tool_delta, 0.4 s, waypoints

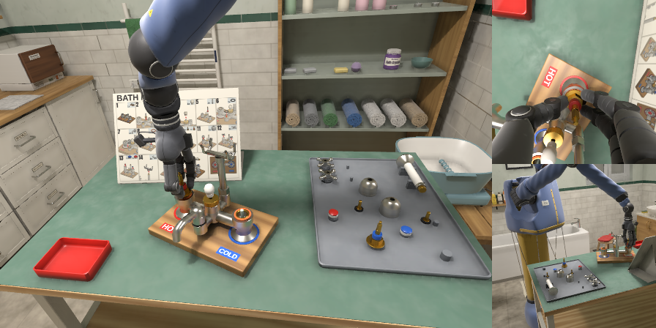R -194 441 595, 0 100 1, 9 -1 100, 19, tips 0 -20 176, 15 21 178, -15 21 178. Base. Camera 552, -3 54 84, 100 6 0

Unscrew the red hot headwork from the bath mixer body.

R501501499501501500501t500498500i500502500m500502500 B500500500
